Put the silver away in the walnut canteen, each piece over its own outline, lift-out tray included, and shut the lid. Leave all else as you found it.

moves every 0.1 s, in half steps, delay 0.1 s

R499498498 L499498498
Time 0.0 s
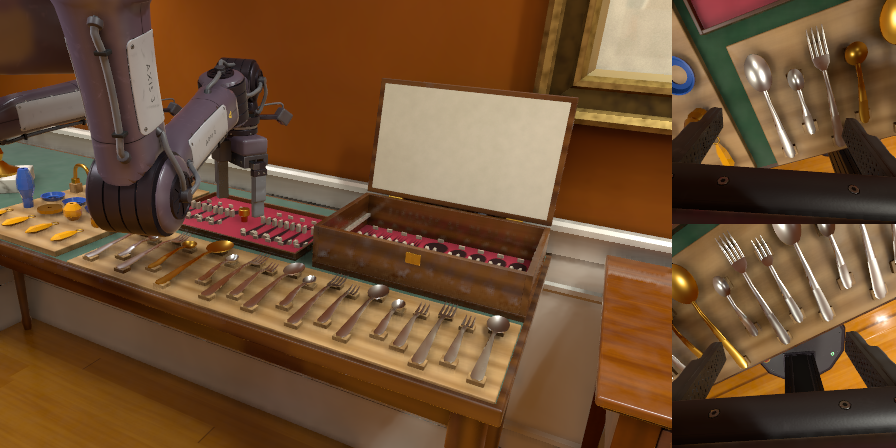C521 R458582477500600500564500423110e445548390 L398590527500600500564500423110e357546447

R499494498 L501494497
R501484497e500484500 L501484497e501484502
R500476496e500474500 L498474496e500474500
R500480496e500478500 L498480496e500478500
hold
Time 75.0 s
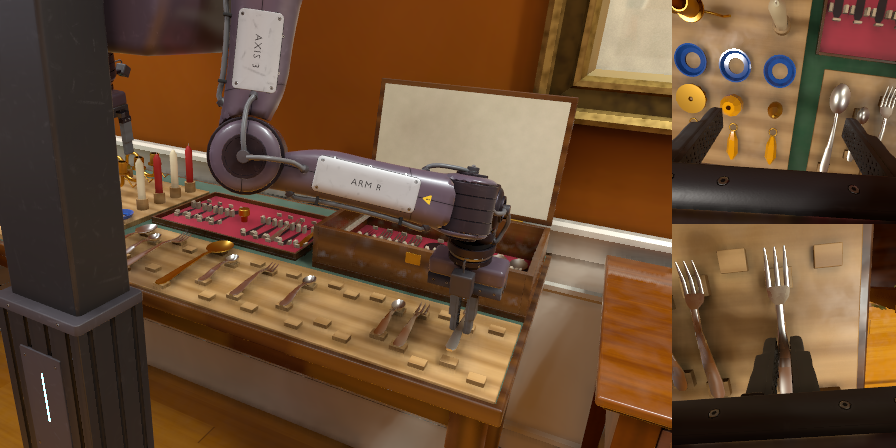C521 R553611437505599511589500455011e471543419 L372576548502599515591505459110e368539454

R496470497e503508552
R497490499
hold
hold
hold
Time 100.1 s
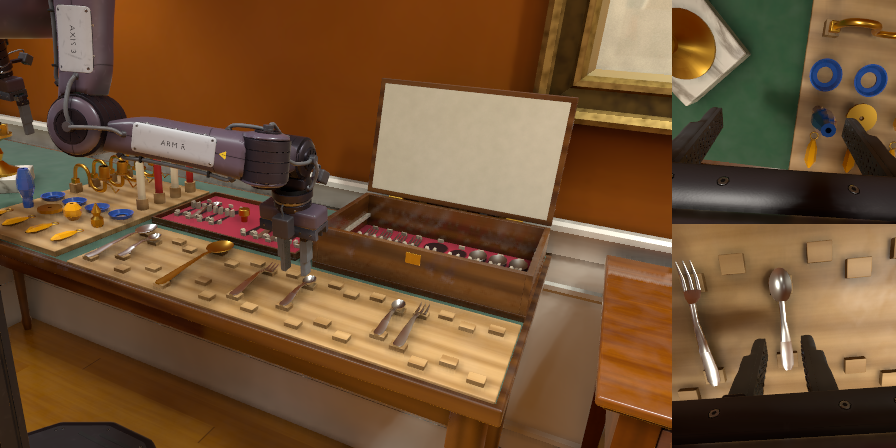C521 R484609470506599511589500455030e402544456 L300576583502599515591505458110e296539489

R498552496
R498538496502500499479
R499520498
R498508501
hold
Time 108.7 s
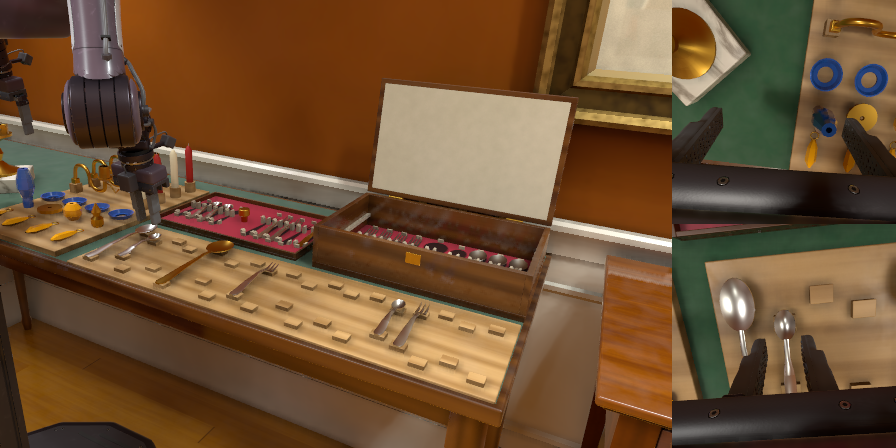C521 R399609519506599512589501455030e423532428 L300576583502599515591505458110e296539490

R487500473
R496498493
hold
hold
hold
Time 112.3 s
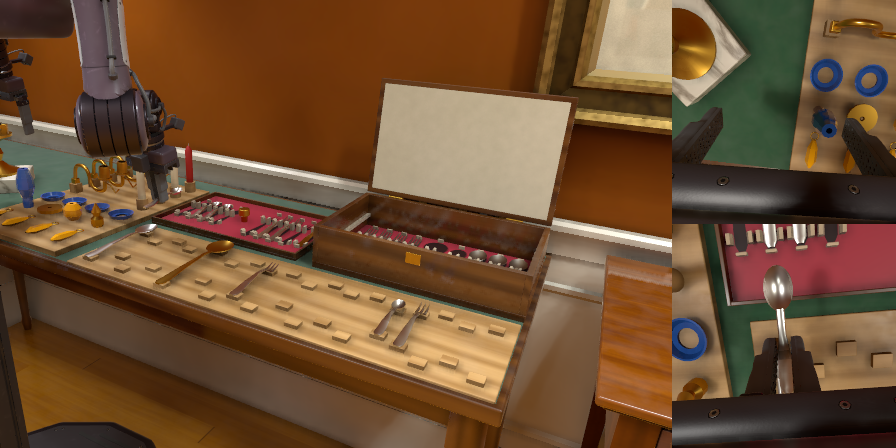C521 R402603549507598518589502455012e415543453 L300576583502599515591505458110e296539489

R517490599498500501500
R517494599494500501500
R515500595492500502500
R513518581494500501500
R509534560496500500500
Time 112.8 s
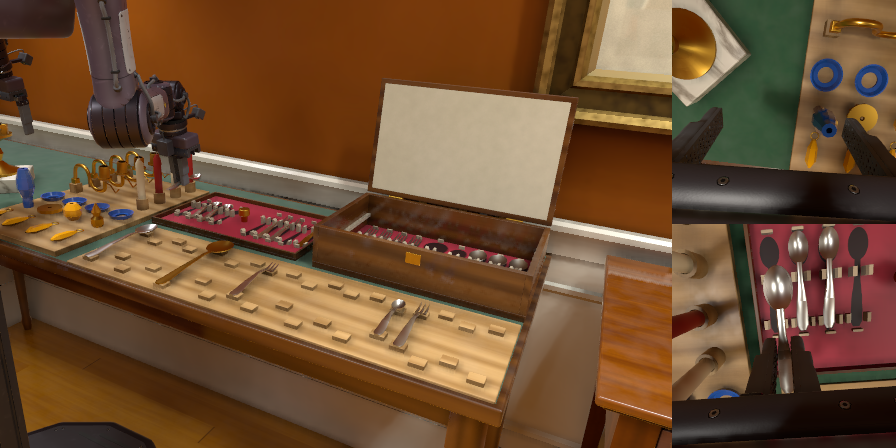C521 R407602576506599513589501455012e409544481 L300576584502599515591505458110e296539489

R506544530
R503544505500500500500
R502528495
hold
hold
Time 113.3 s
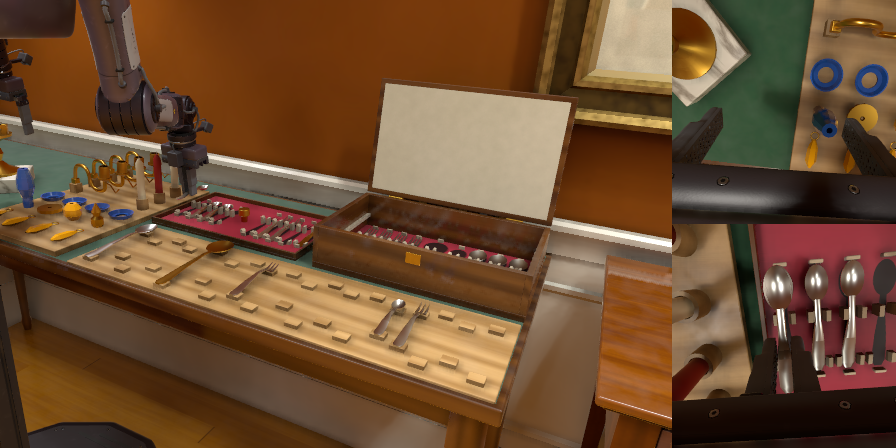C521 R408612582506599511589500455012e408542487 L300576583502599515591505458110e296539489

hold
hold
hold
R503498496
hold
hold
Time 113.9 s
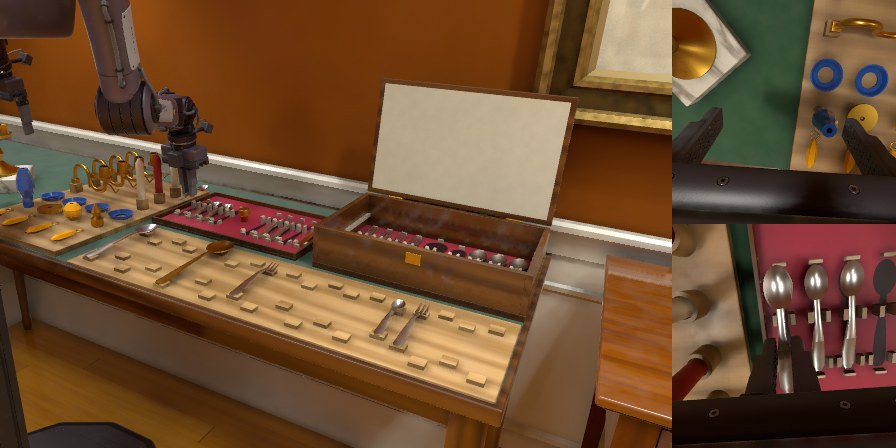C521 R408612582506599511589500455012e408542487 L300576583502599515591505458110e296539489

R501498497
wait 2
R501524497
R502546495
R500540496
R501526497
R501516497
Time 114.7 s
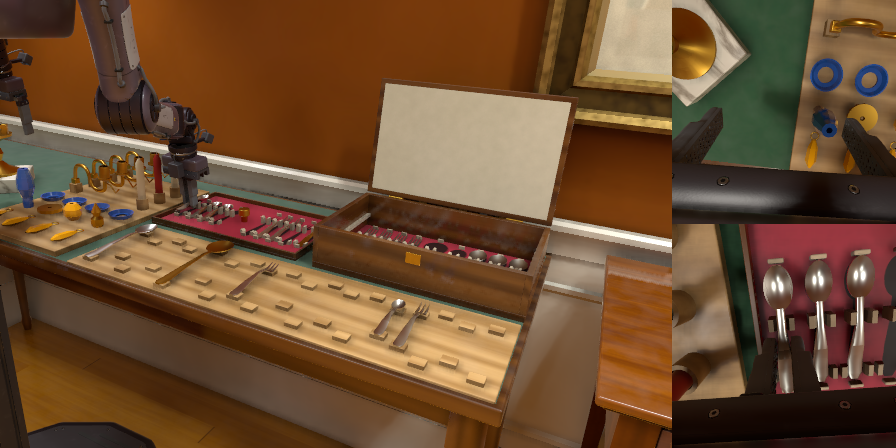C521 R408620582506599511589500455012e407542489 L300576583502599515591505458110e296539489

R501510497500498500508
hold
hold
hold
hold
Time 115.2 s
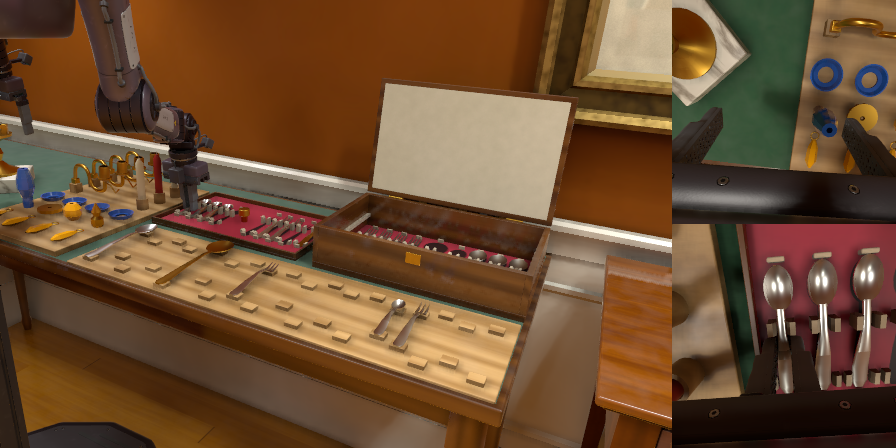C521 R408622582506599511590500456020e407542489 L300576583502599515591505458110e296539489

R500500500
hold
R501498497
hold
hold
hold
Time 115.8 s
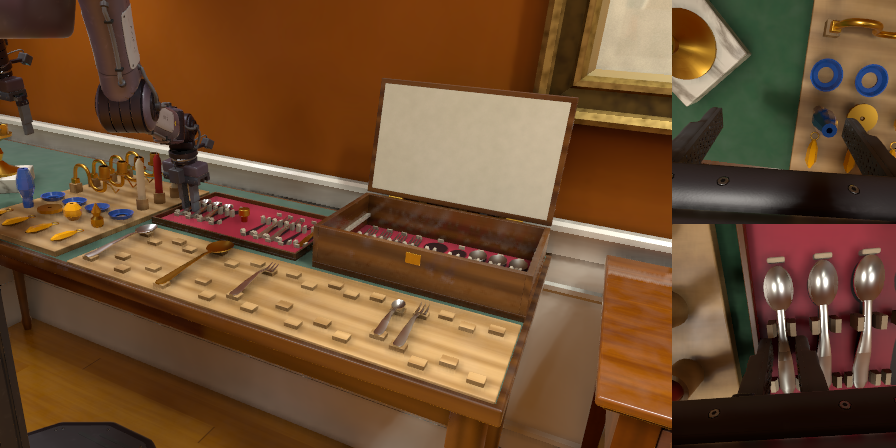C521 R408622582506599511590500456020e407542489 L300576583502599515591505458110e296539489

R501474497
R499444498500500500510
R501420497
R500404496502502499500
R488402488506502499500
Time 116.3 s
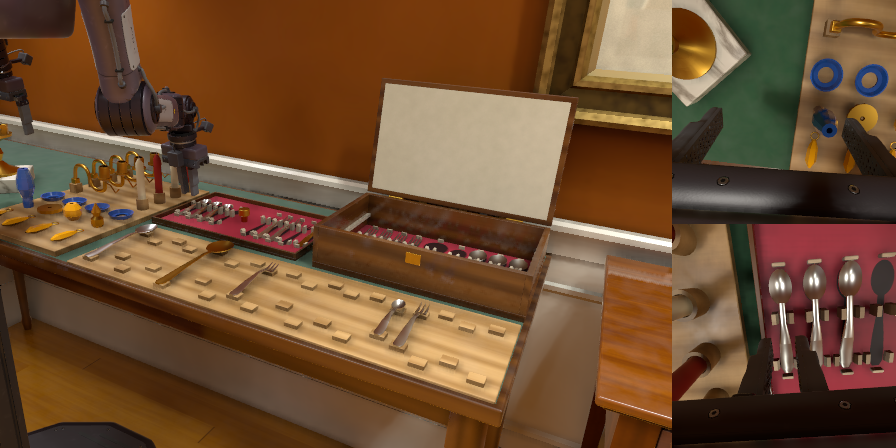C521 R408606582506599511589500455029e409543485 L300576583502599515591505458110e296539489

R472408478508500498500
R454420465513500498500
R440430454514500497500
R430446448513500500500
R424462446512500501500
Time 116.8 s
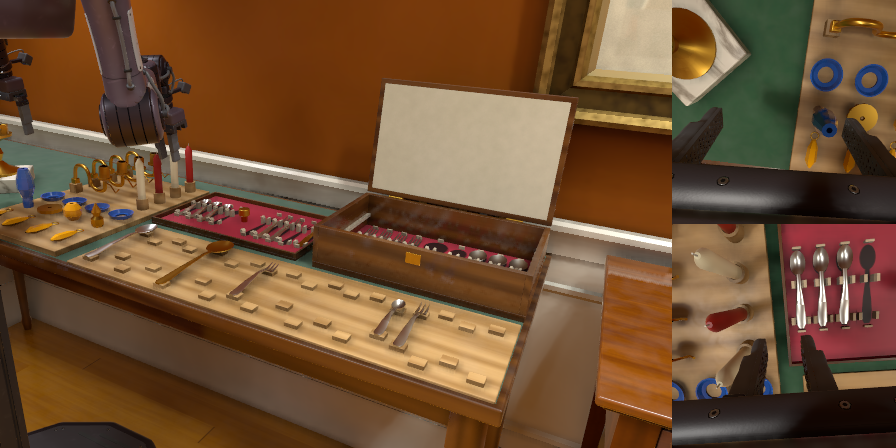C521 R394585572507597523589504455030e416544474 L300576583502599515591505458110e296539489

R420480441509498505500
R416494438507498505500
R415500435505500506500
R415500435503500505500
R414502433495500503500
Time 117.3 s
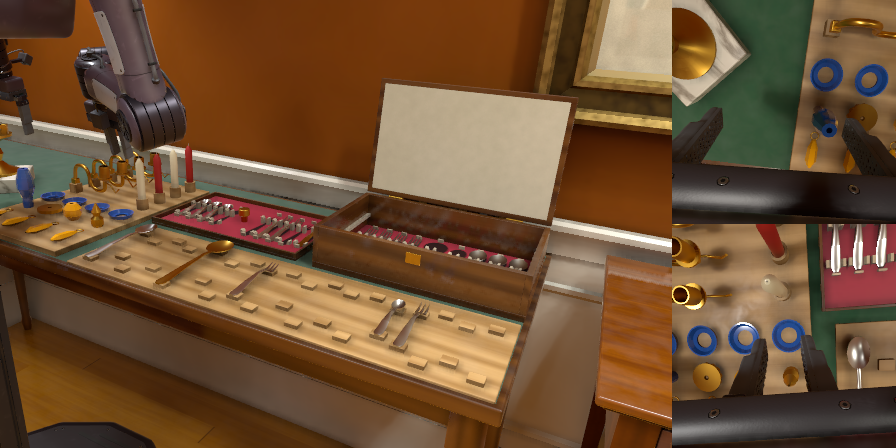C521 R371583556503596529589510457030e425543471 L300576583502599515591505458110e296539489

R417504431487500500500
R417504431481500498500
R418504433479498497500
R435502445481498498500
R453502458486500498500
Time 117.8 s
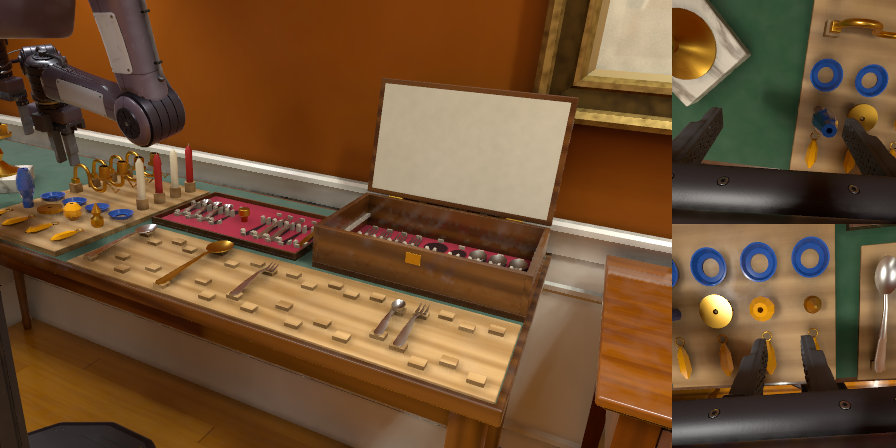C521 R349584539505599514590501456030e418543479 L299576584502599515591505458110e296539489

R477500476
hold
hold
hold
B500499500
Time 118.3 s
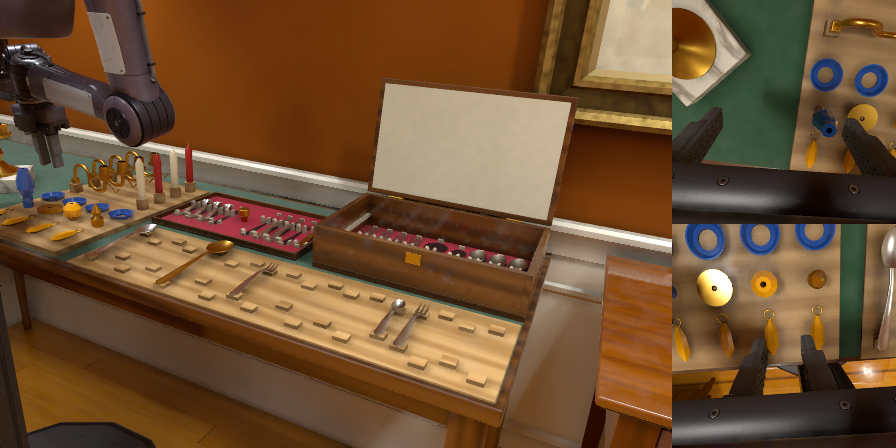C521 R346584536506599511590500456030e416543480 L300576583502599515591505458110e295539489

B500492500
B501479499
B501464499
B501452499
B501445498
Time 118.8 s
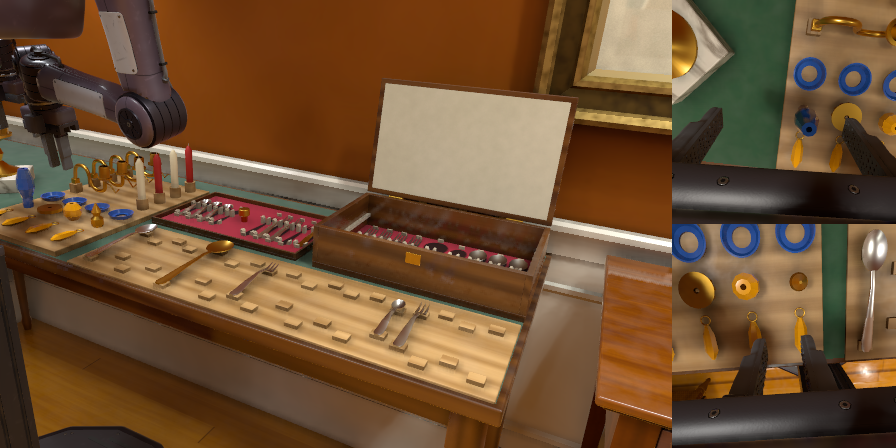C521 R359584530506599511590499456030e429543473 L312576578502599515591504458110e307539483

B502443498
B502447498
R490500503 B501455499
B501466499
B501479500
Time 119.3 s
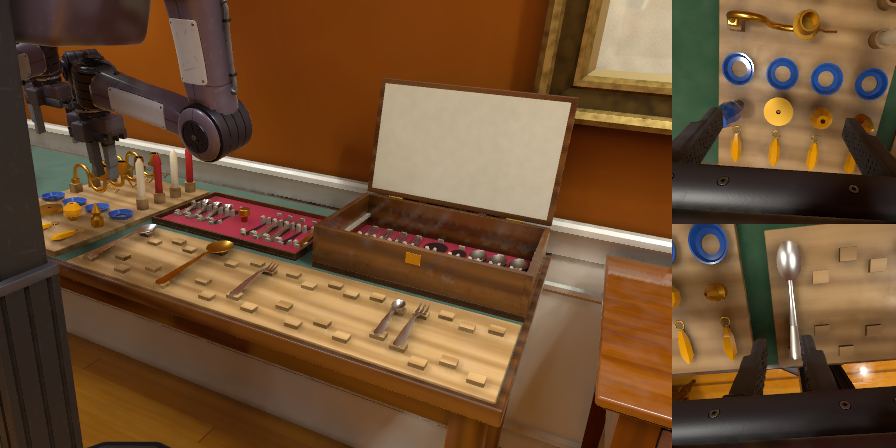C521 R385584518505599511589500455030e453543462 L339576566501599515590505458110e333539472

hold
hold
hold
hold
hold
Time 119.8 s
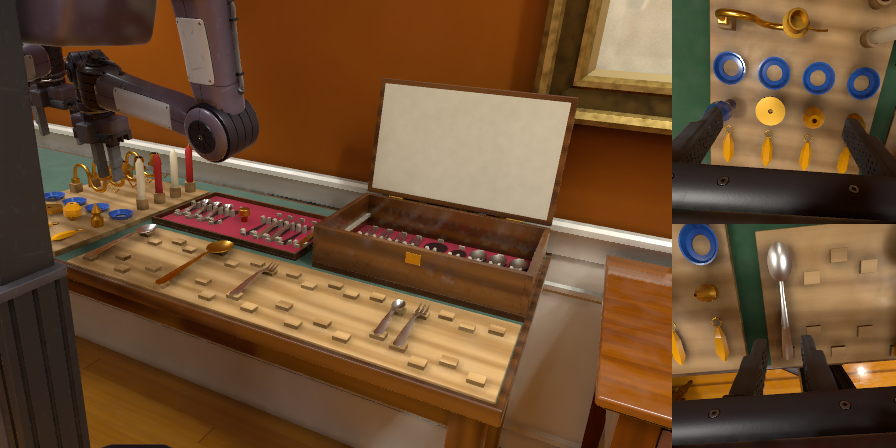C521 R385584518506599511589499455030e454543461 L339576566502599515590504458110e335539472

hold
R505530496 B500500500
R498560496
R498572496
R499570498
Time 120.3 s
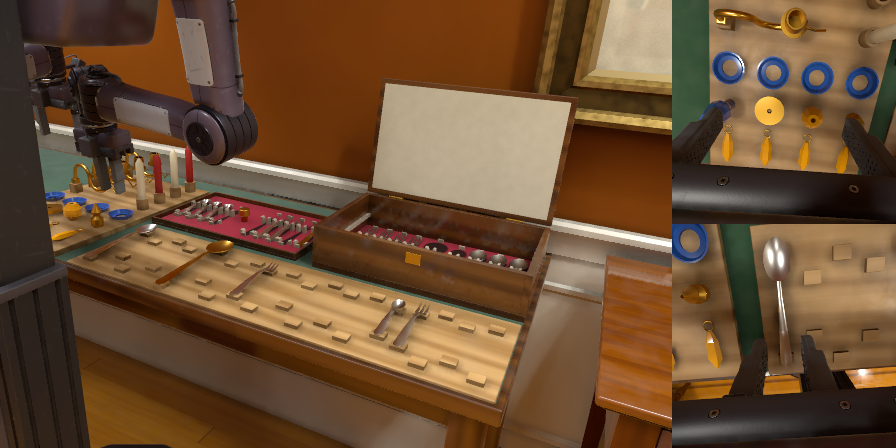C521 R385595518506599510589499455030e453544458 L339576566502599515590505458110e335539472

R503570496
R502568495501500502500
R500568496
R501566497
R499554498
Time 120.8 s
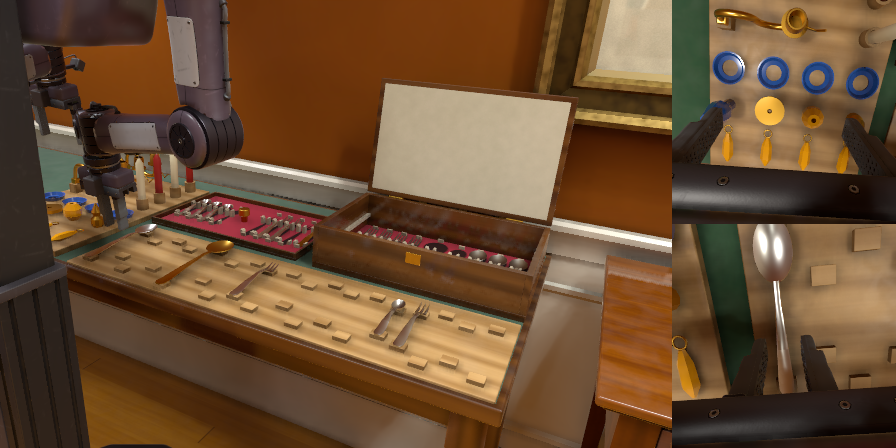C521 R385614517505599510589500455030e448545453 L339576566502599515590505458110e334539472

R502540499500500500479
R501522497
hold
R501500497 L501498497
hold
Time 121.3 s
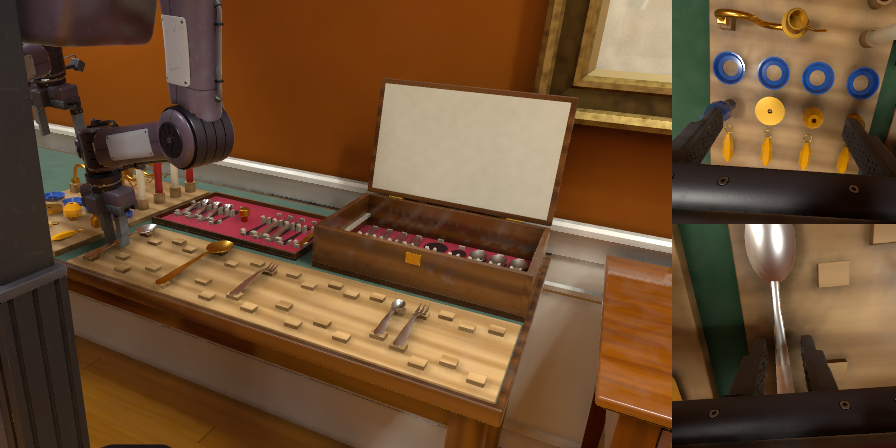C521 R385620517505599510589500455023e446545452 L339576566502599515590505458110e334539472

hold
hold
hold
R500498500503500501497
hold
R501498497500500500500
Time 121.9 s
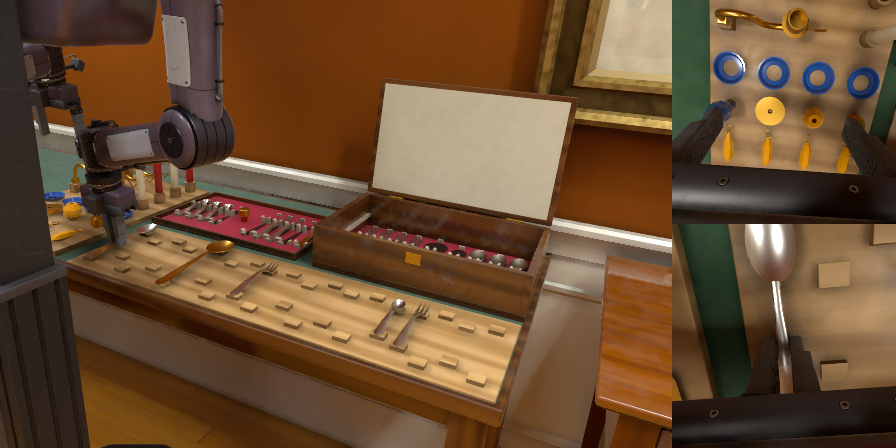C521 R385620517505599511589501455011e446545452 L339576566502599515590505458110e335539472

hold
R501494497
R501474497
R504452498503500501500
R528442498507500505500
R558444496511500508500
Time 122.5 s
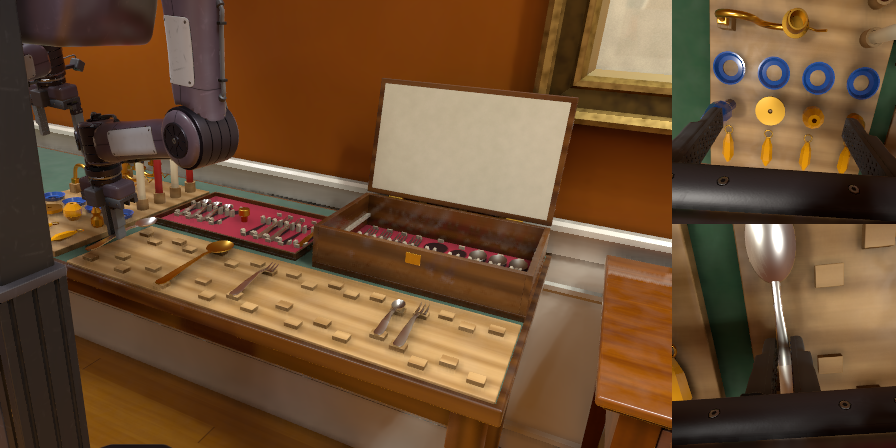C521 R386613517504599512589502455011e452545450 L339576566502599515590505458110e335539472

R584458494510500506500
R598472495509500505500
R604482494507500501500
R606486493503500496500
R606486493501500493500
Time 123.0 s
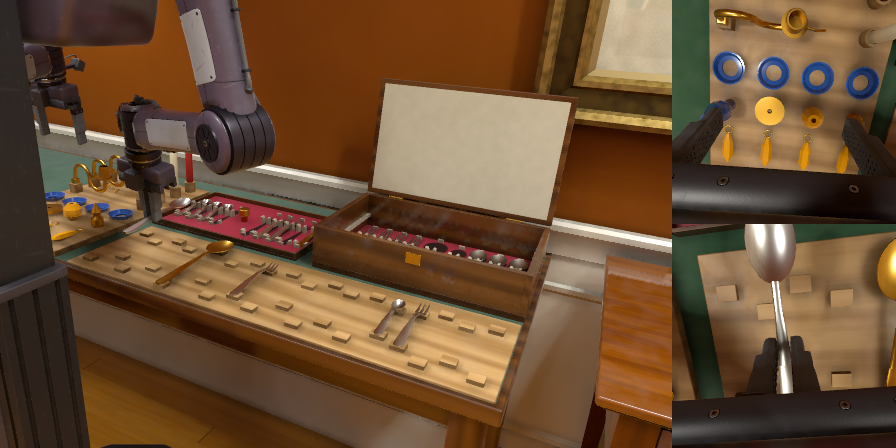C521 R411604516500598520589509456011e465540432 L339576566502599515590505458110e335539472

R606486493500500491500
R606486493500502491500
R606486493499502494500
R606484493499500494500
R606484493501500493500
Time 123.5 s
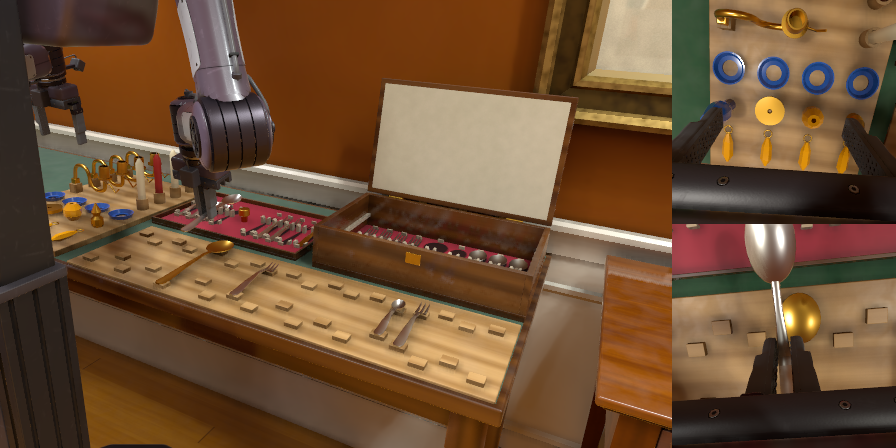C521 R441600514506598519589503455011e460536416 L340576566502599515590505458110e335539472

R606484495
R606484495501502497500
R608486494500502496500
R608486494
R607488492500500496500
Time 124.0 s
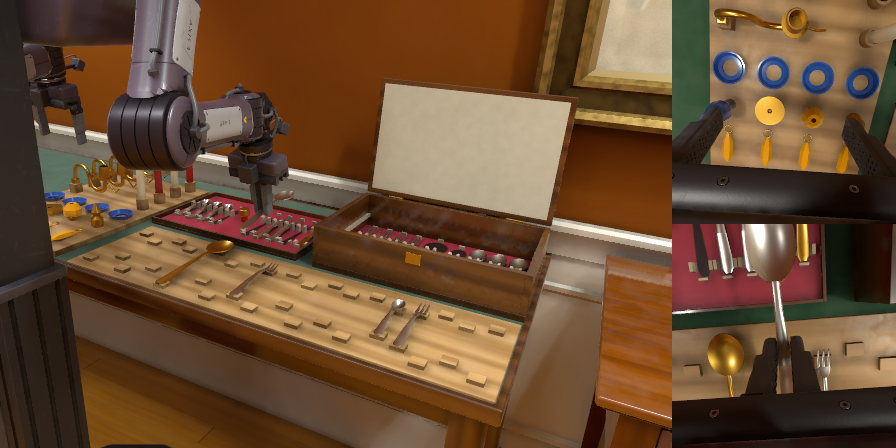C521 R470596513509598520590500455011e436538418 L339576566502599515590505458110e335539472

R607490490499500494500
R609490491496502493500
R609492491496502493500
R609494491496502493500
R607498490496502493500
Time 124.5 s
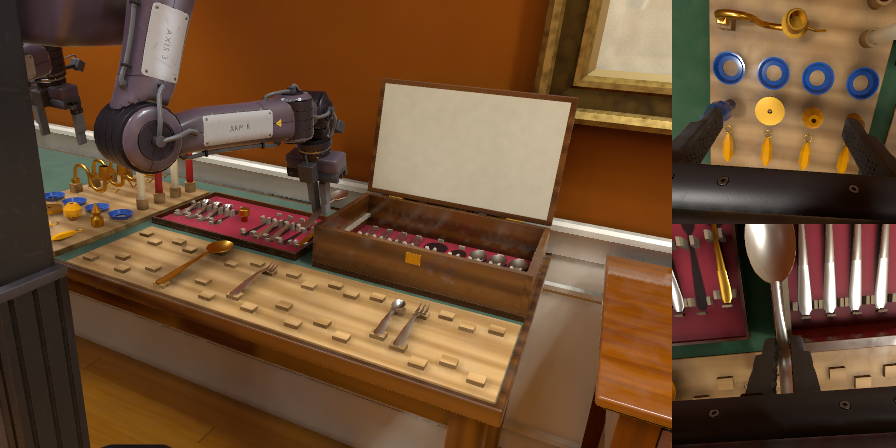C521 R500594511514597518589495455011e434543436 L339576566502599515590505458110e335539472

R607500490496500495500
R605500491496500500500
R603502492496500502500
R603504492497500504500
R602506490497500508500
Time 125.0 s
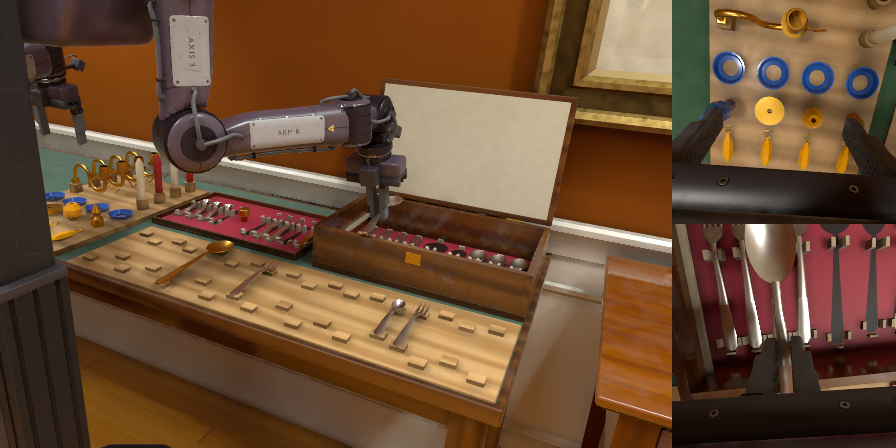C521 R529596508514598514589493456011e450545452 L340576566502599515590505458110e335539472

R600508491496500511500
R598514492498502510500
R596520491499502507500
R577520494497500504500
R553516494498500501500
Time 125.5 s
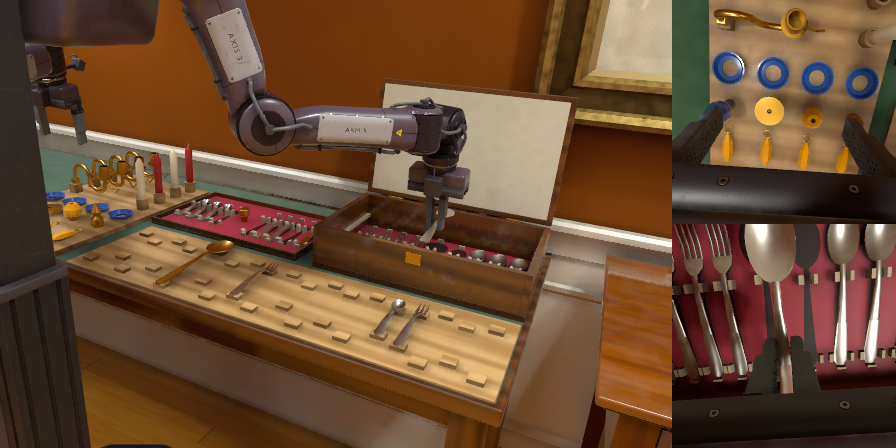C521 R557600507505599512589501455011e476537462 L340576566502599515590505458110e335539472

R524508495
hold
hold
hold
hold
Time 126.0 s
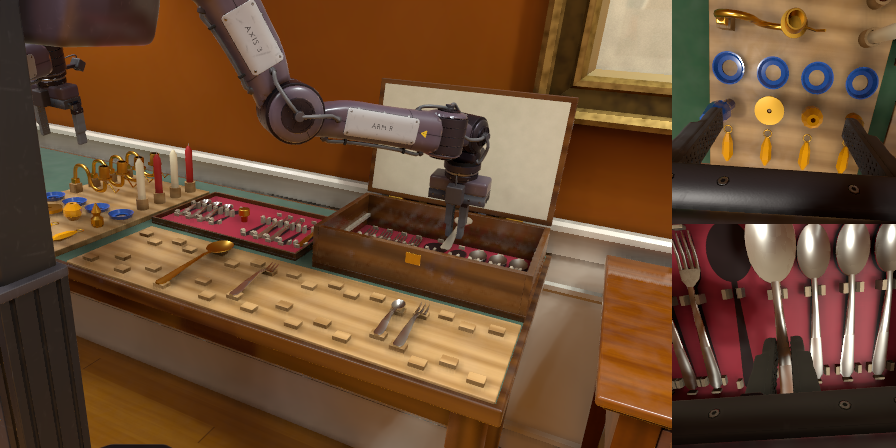C521 R562602506505599511589500455011e480535462 L340576566502599515590505458110e335539472

hold
hold
R496496500
hold
hold
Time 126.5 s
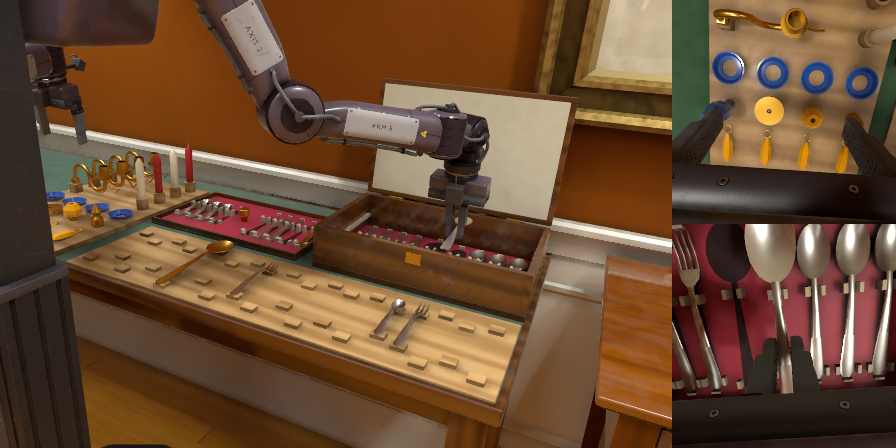C521 R562602506505599511589500455011e479535462 L340576566502599515590505458110e335539472

hold
R495526503
R493554504
R494562501
R497558499
